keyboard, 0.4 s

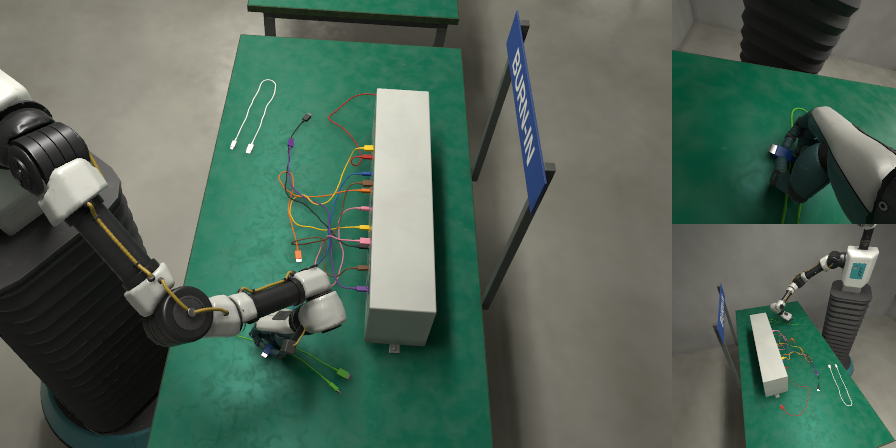R -113 1337 586, -16 96 -25, -85 0 53, 3, tips 19 32 107, 19 56 108, 7 44 69, -10 40 62, -21 40 56. Base. Camera 1344, 3 82 57, 100 -3 0

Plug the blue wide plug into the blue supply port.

> d4 r19 w33 e13 x3 thumb -2 -11 6 index -2 9 8 middle 0 0 -4 ring 0 1 -4 little -1 0 -2
